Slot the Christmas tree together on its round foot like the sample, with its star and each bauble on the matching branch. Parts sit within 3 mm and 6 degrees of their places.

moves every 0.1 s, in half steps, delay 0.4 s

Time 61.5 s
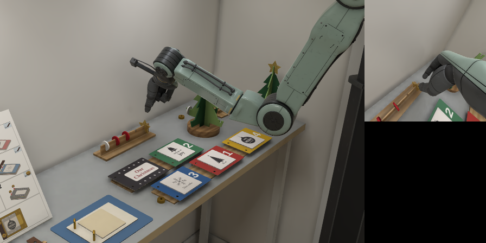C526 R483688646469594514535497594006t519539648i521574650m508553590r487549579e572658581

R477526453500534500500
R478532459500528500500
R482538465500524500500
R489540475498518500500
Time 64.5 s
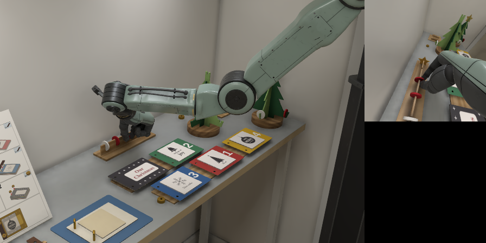C526 R469708632478594527574497568000t520545649i522566651m508553590r487549579e545643579

R500482500t501507498i501493498r500500496
R504466500m500500496r500500497
R522452505m500500496r500500497
R543448511m500500496r500500497
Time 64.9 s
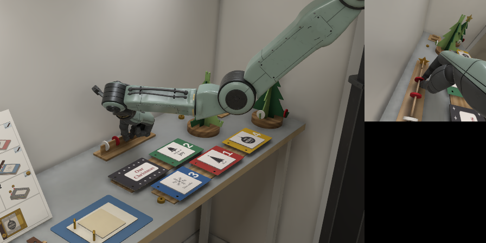C526 R469708632478594527574497568000t520545648i522564650m508553588r487549578e545643579

R571464518m500500496r500501497
R595484526
R607496528m500501497r500501497
R607498528
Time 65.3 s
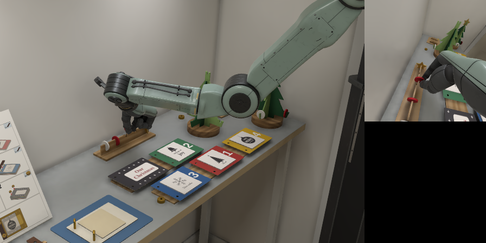C526 R474698633478594527573498568000t520546648i522564650m508553582r487549573e551647579

R607494526
R607490524
R603482518
R599476512
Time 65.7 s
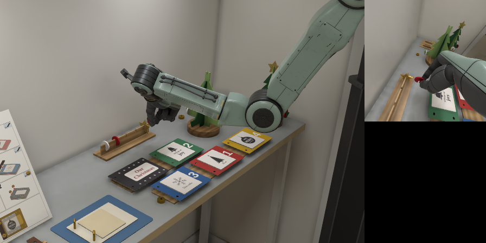C526 R492695638478594526573498568000t520546648i522564650m508553579r487550570e565655579

R590478509500502498500
R576488510
R547508517502502498500
R519524521
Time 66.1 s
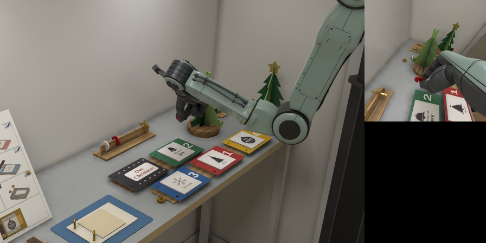C526 R515692643478594526573498568000t520546648i522564650m508554578r487550569e585662577

R503520512
R500506504
hold
hold
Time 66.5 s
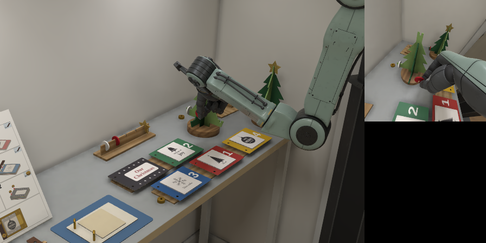C526 R529692646478594527574498567000t520546648i522564650m508554578r487550569e597664574

hold
hold
R487506511498502496500
R475510521496502492500
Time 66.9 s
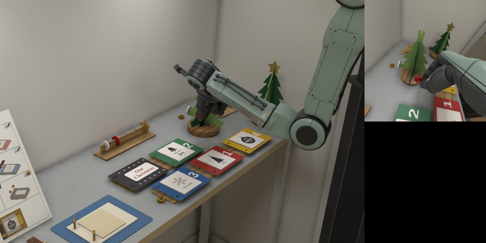C526 R529693647479594527574497567000t520546648i522564650m508554578r487550569e597664574

R475512525
R481510521
R489510513
R494510506
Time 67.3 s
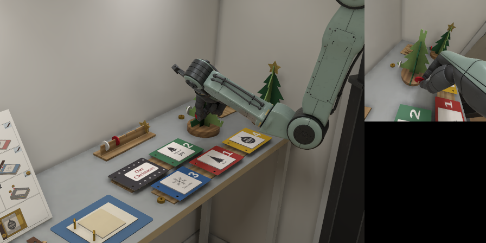C526 R528694648481594527575496567000t520546648i522564650m508554578r487550569e596664575

R496512502
R498516502
R500516502
R502514500
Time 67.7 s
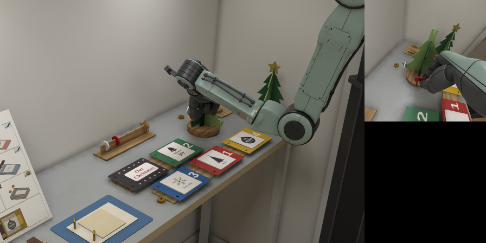C526 R524696652483595526575495567000t520546648i522564650m508554578r487550569e590663578

R502512498
R500510500
R502506502
R504502504
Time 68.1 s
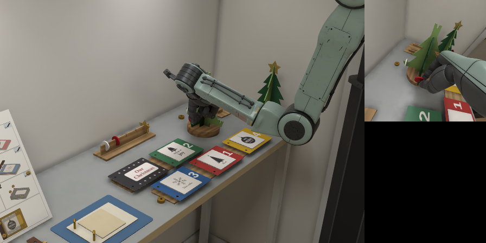C526 R523700653483595526575495567000t520546648i522564650m508554578r487550569e590663578

R504500504
R504500504
R502502502
R500504498
